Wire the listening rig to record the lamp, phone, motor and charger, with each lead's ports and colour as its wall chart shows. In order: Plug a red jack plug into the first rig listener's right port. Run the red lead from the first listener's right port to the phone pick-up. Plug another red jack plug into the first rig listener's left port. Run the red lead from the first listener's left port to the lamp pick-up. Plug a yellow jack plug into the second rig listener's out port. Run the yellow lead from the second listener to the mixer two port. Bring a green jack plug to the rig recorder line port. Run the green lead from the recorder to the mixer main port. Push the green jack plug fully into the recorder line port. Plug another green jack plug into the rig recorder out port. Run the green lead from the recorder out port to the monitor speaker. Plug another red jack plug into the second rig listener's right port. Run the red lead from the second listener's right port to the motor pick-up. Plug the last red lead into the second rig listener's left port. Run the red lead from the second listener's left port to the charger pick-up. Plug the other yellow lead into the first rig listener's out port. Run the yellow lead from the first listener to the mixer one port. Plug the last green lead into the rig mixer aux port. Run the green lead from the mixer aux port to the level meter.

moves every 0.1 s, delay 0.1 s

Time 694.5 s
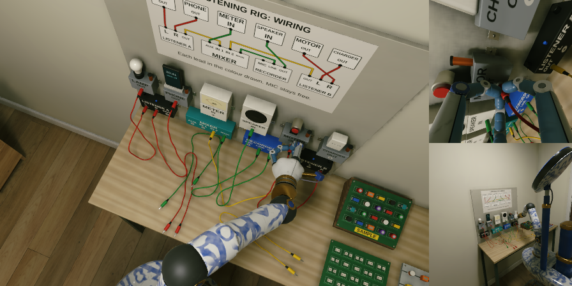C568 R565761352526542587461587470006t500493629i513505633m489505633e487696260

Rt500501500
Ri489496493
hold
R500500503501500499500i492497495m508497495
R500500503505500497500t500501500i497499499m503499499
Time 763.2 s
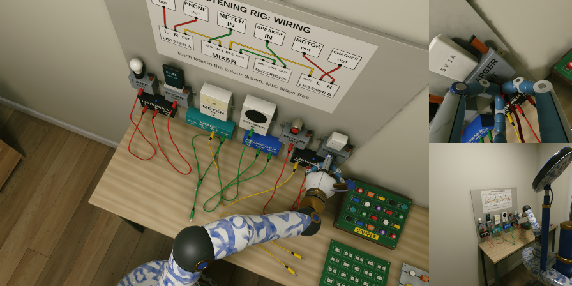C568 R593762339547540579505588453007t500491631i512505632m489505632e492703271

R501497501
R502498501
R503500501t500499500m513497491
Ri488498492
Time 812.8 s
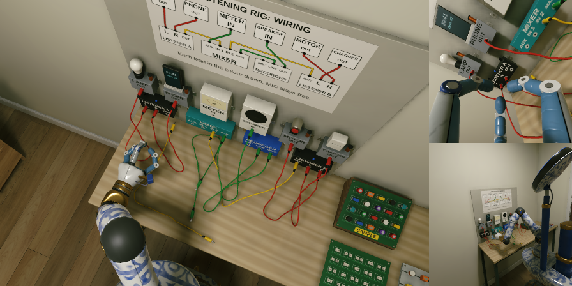C568 R449779359539508592497600492026t500479633i518510632m482511633e453702275

R527515462489514506500
R530516460489518509500
R529516460489522512500
R528515461489525514500
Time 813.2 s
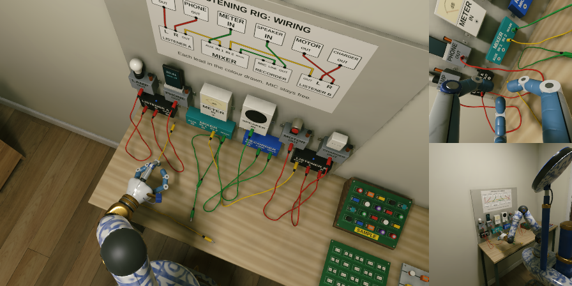C568 R461786343554525580486597479026t500479633i518510632m482511633e455697267

R527514464491525515500
R525514467493526516500
R523513470494527516500
R522511472495527516500
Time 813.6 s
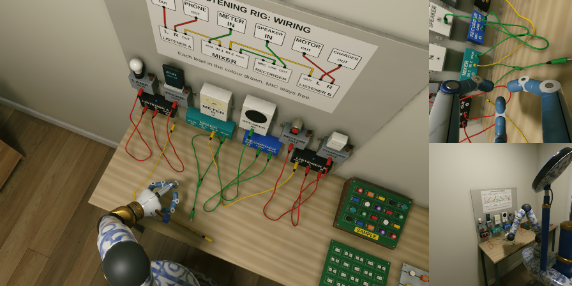C568 R473793326570548553457588479026t500479633i518510632m482511633e458694261

R522511473496527516500
R522511473497527516500
R521511474497527515500
R522511474498528514500
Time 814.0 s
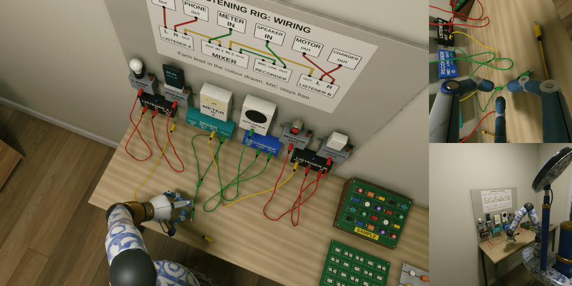C568 R482798312572566521433574497026t500479633i518510632m482511633e462692256

R522512474498528513500
R522515474497527512500
R521517476496526510500
R515519483495520507500
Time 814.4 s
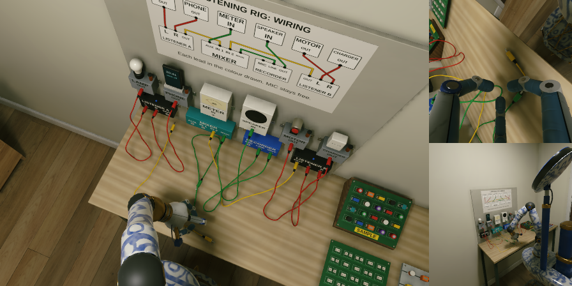C568 R491804300560580491424560526026t500479633i518510632m482511633e467691255

R509519490495514505500
R504512495497507502500
hold
R500500499500500500500
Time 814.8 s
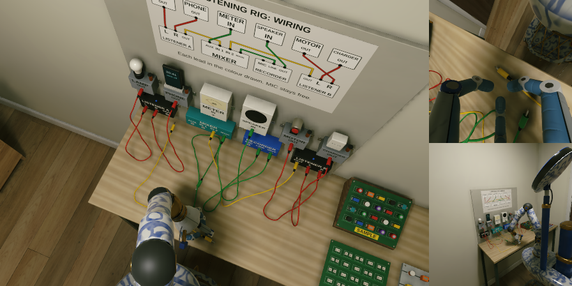C568 R496812294550583474427556539026t500479633i518510632m482511633e471694262

hold
R501500499
R505501492500499500500
R510504486499499501500
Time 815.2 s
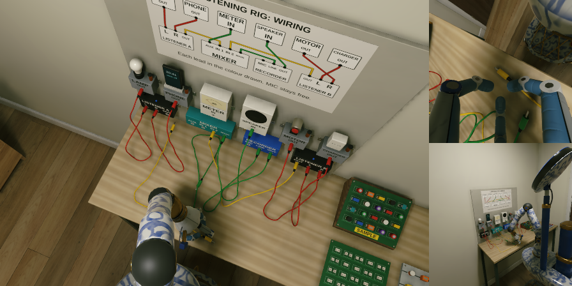C568 R496812293550583474427556539026t500479633i518510632m482511633e471694261

R509508487499499501500
R507511490500499500500
R503512495
R501510499
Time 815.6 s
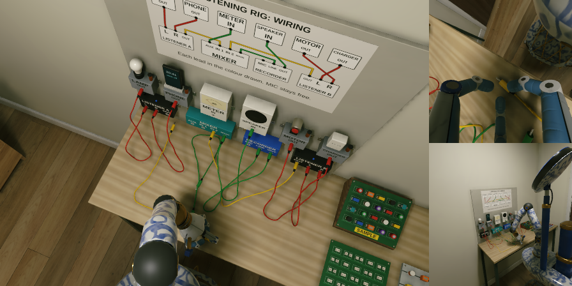C568 R499815288549583474426556538026t500479633i518510632m482511633e472694262

R500506500
hold
hold
hold
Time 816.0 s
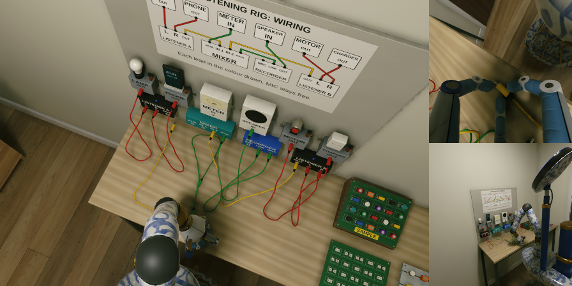C568 R500818288550583474426556538026t500479633i518510632m482511633e473695264

R501504500t500505500i495498500m505497500
R501508501i491495500m509495500
R501506501t500505500i496498500m504498500
Rt500504500i496499500m505498500
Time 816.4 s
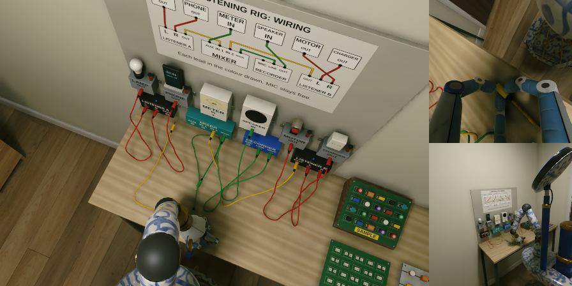C568 R500820288549583474426556538015t500483633i514506632m487506633e473696266

Rt500504500i497500500
Rt500501498i497500498m504499498
Rt500502498i495499497m504499497
hold
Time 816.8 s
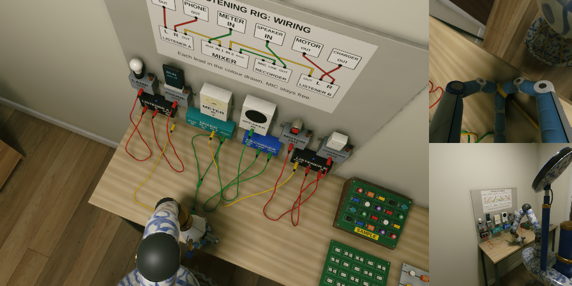C568 R500820288549583474426556538011t500485632i512505632m488505632e473696266

Rm504499497
R501498500i494499497m505499497
R500492500500500499500i493498496m506498496
R500487500t500502500m507498496
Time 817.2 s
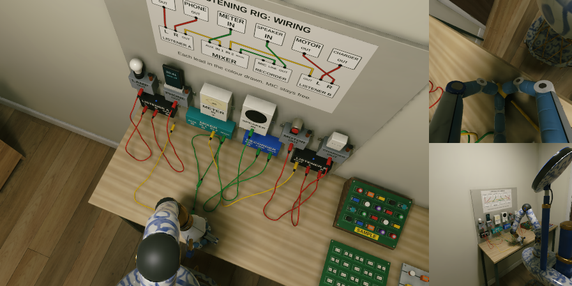C568 R500819288549583474426556538010t500487631i512505632m488505632e473696265

R499486500500499499500t500502499i492497495m508498495
R499485501501498498500i491497495m509498495
R498483502501498497500t500502499i491497494m510497494
R496481503501498497500i490497493m510497493
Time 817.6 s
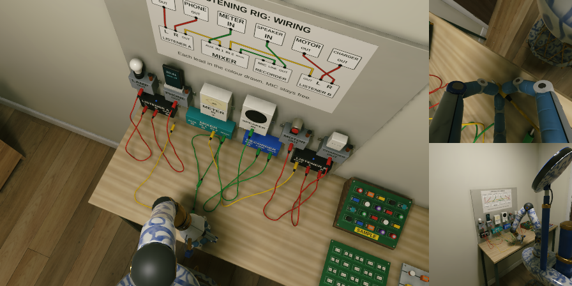C568 R500813289552582476427557537009t500488630i512505632m488505632e471693260

R495480505501497497500t500502499i489497492m511497492
R495478506501496496500t500502499i488496491m512496491
R494475507501495494500i487496491m513496491
R492472508502494493500t500503499i487496490m514496490
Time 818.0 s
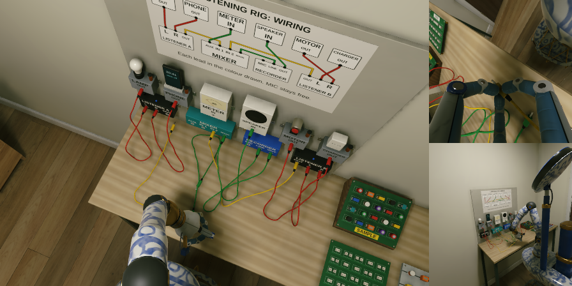C568 R498803291557579481428560534008t500488630i512504632m488505632e468691253

R489469510503493492500i486495489m514496489
R488465512503491490500i485495489m515495489
R486461514504489488500
R485456515505488486500i485495488m515496488
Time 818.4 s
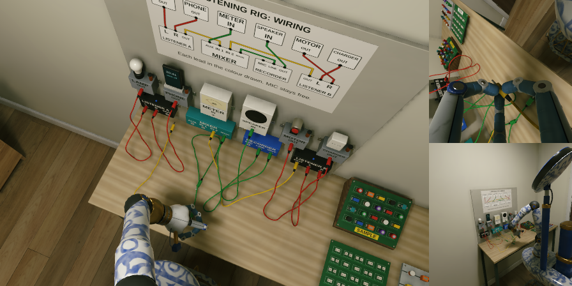C568 R493789296569572492433568528008t500489629i512504632m488505632e465688244

R483452517505486484500
R482449518506484482500t500502500
R481446519507482480500m516496488
R480444519507481478500i484495488
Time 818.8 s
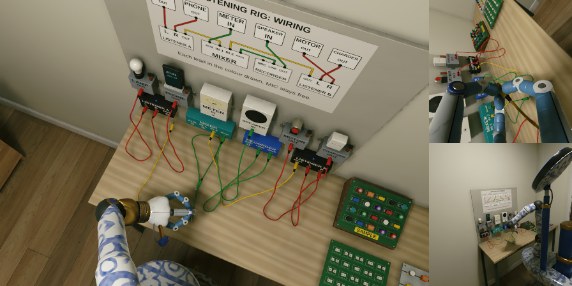C568 R486766305584553515445581521008t500489630i512504632m488505632e462687235

R480444520507480478500
R481445520508480478500
R482443520509480477500t500501501
R482444520508480478500
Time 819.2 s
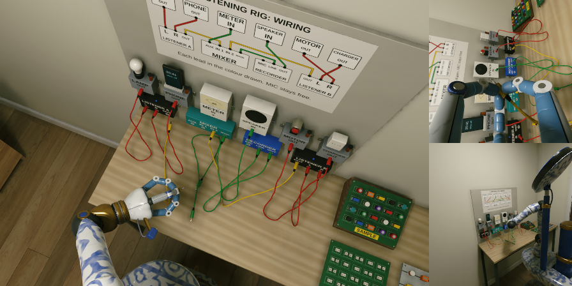C568 R478741314587522545468593517008t500489629i512504632m489505632e461686227

R482445520508480478500i484496487
R482444520508481479500
R482444520507482480500i483496487m516497488
R482443521507482480500
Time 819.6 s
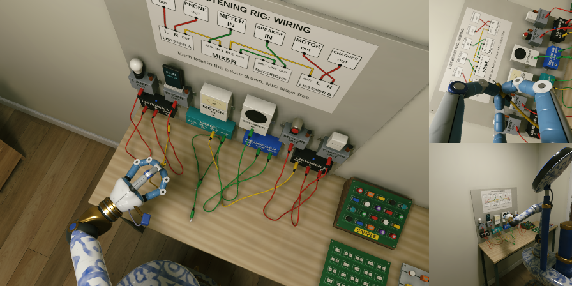C568 R469715324572491569492597521008t500489630i512504632m489505632e461687218

R483444521506483482500t500500501
R483445521506485484500i483496486
R483446520505487486500m516497487
R484449519504489489500
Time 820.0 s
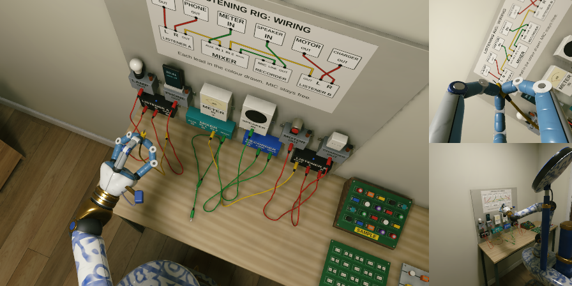C568 R461690334550469581510595530008t500489630i512504632m489505632e462688211

R486454516503492493500
R487459515501496496500
R488463515t500500502
R489468513
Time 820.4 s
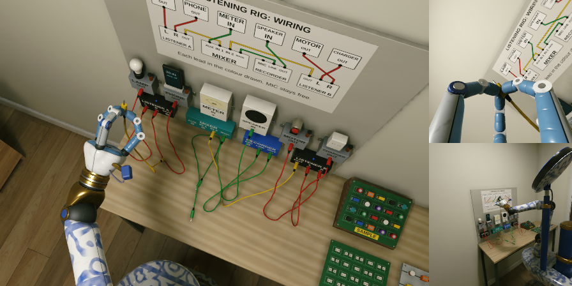C568 R455670341540463584515593533008t500489630i512504632m489505632e462688213

R491471511501499499500t500499502
R492474510
R493477509i483497486
R494480507
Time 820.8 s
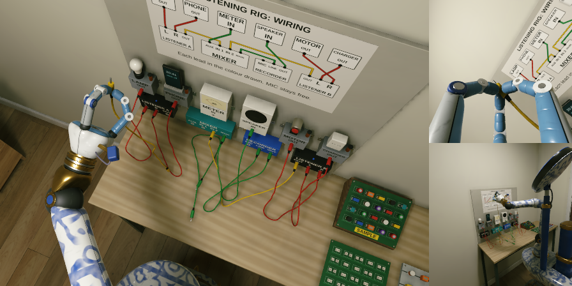C568 R451658346540463584516593533009t500488631i512504632m489505632e461687219

R494482506
R495483506
R496486505
R497488504
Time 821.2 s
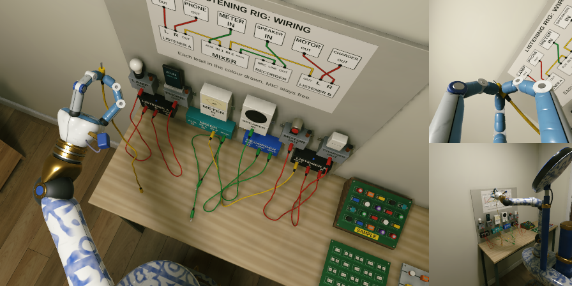C568 R448650349539463584516593533009t500488631i512504632m489505631e461686225

R497489504
R497490504
R497490503
R497492502
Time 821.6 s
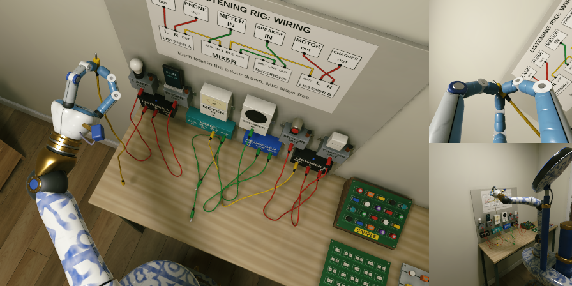C568 R447646351539463584516593533009t500488631i512504632m489505631e461686228

Ri482497486
R500499500
hold
hold
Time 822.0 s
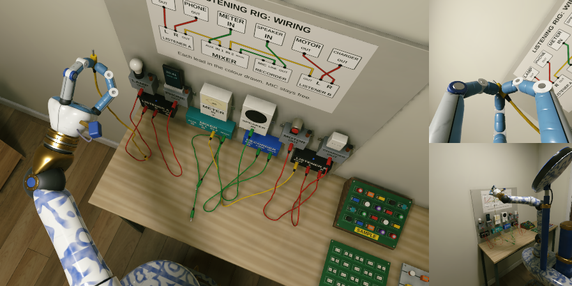C568 R446644351539463584516593534009t500488631i512505632m489505632e461687230

Ri482497485m517497487
hold
hold
hold
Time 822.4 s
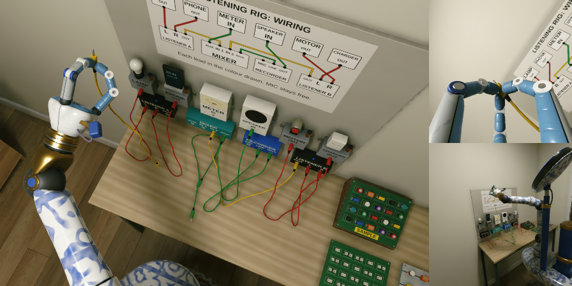C568 R446644351539463584516593534009t500488631i512505632m489505632e461687229

hold
hold
hold
hold
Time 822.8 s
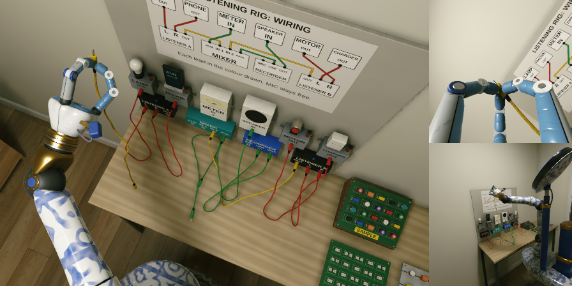C568 R446644351539463584516593534009t500488631i512505632m489505632e461687229

hold
hold
hold
hold
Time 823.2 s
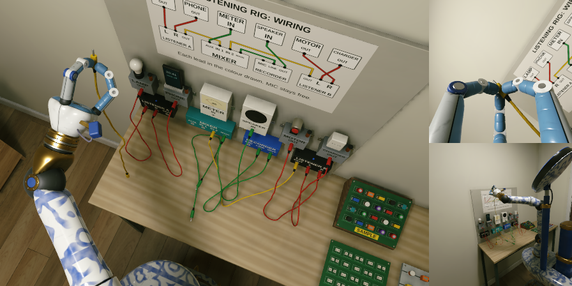C568 R446644351539463584516593534009t500488631i512505632m489505632e461687229

hold
hold
hold
hold
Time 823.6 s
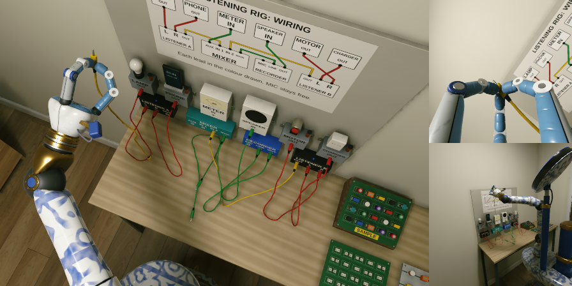C568 R446644351539463584516593534009t500488631i512505632m489505632e461687229

Rm517498487
hold
hold
hold
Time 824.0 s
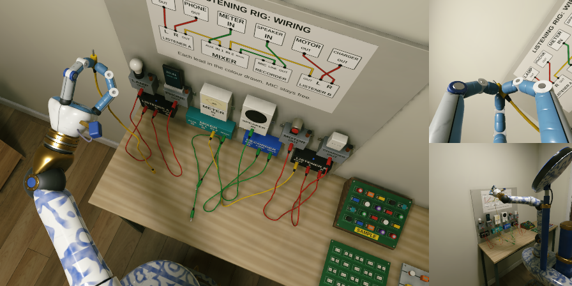C568 R446644351539463584516593534009t500488632i512505632m489505631e461687229

hold
hold
hold
hold
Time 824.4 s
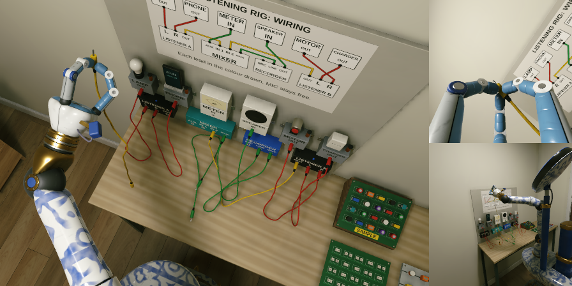C568 R446644351539463584516593534009t500488632i512505631m489506631e461687229

hold
hold
hold
hold
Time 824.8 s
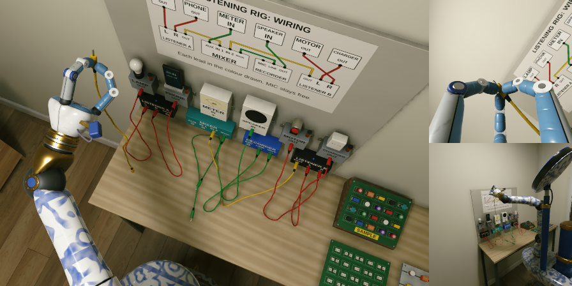C568 R446644351539463584516593534009t500488632i512505631m489506631e461687229

hold
hold
hold
Rm517498488
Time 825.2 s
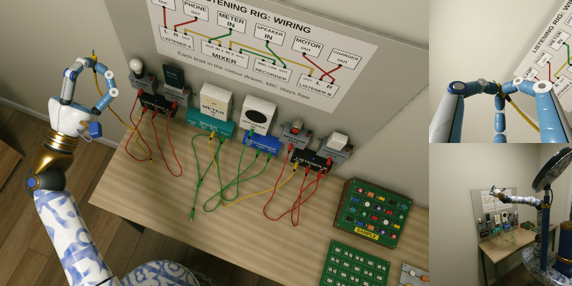C568 R446644351539463584516593534009t500488632i512505631m489506631e461687229

hold
hold
hold
hold
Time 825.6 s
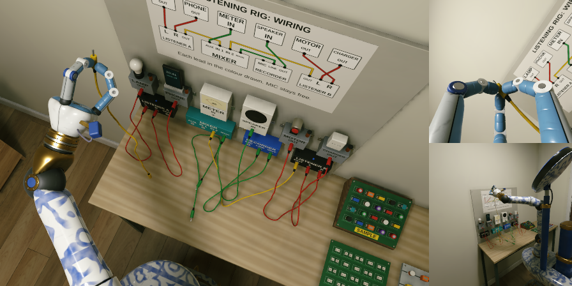C568 R446644351539463584516593534009t500488632i512505631m489506631e461687229

hold
hold
hold
hold
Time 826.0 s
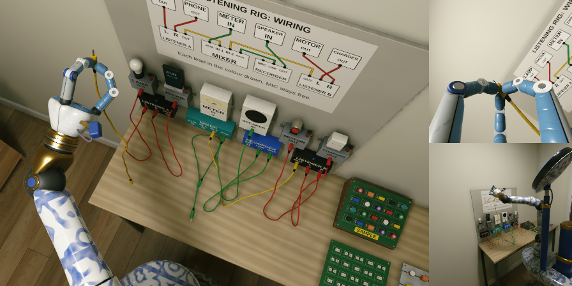C568 R446644351539463584516593534009t500488632i512505631m489506631e461687229

hold
hold
hold
hold
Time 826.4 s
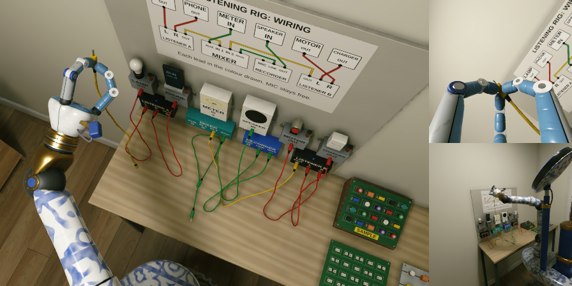C568 R446644351539463584516593534009t500488632i512505631m489506631e461687229

hold
hold
hold
hold
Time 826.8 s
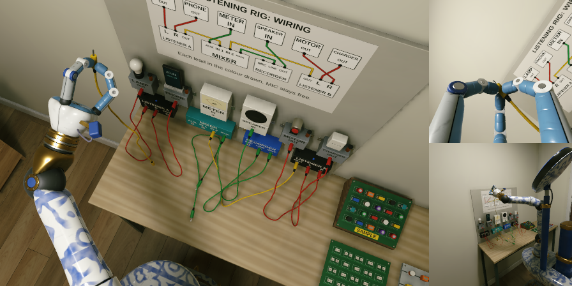C568 R446644351539463584516593534009t500488632i512505631m489506631e461687229

hold
hold
hold
hold
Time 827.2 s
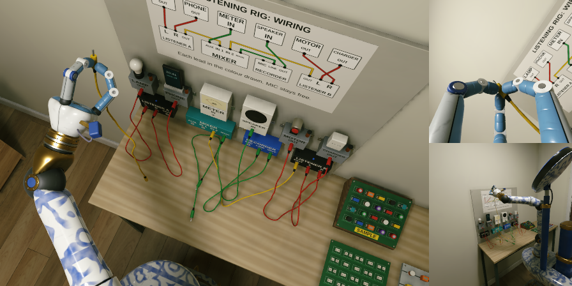C568 R446644351539463584516593534009t500488632i512505631m489506631e461687229

hold
hold
hold
hold
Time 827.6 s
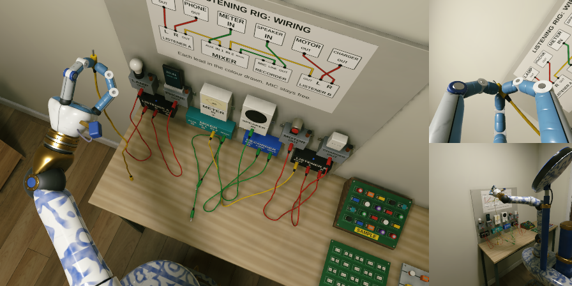C568 R446644351539463584516593534009t500488632i512505631m489506631e461687229

hold
hold
hold
hold
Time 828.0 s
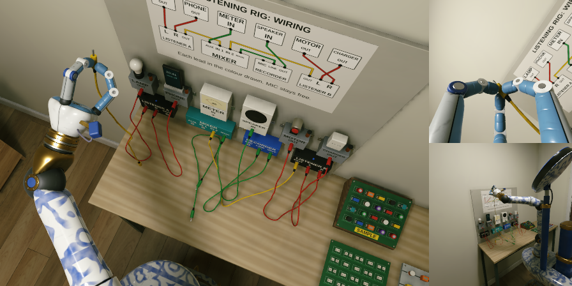C568 R446644351539463584516593534009t500488632i512505631m489506631e461687229

hold
hold
hold
hold
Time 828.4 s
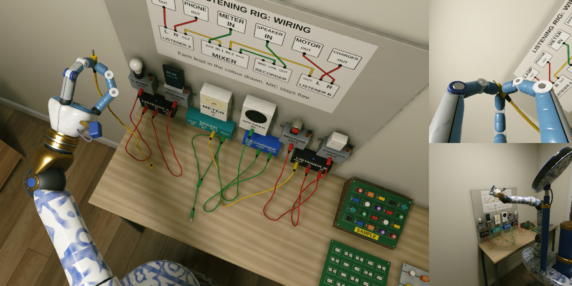C568 R446644351539463584516593534009t500488632i512505631m489506631e461687229

hold
hold
hold
hold
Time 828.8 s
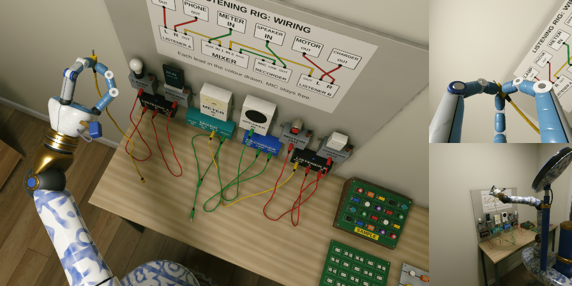C568 R446644351539463584516593534009t500488632i512505631m489506631e461687229

hold
hold
hold
hold
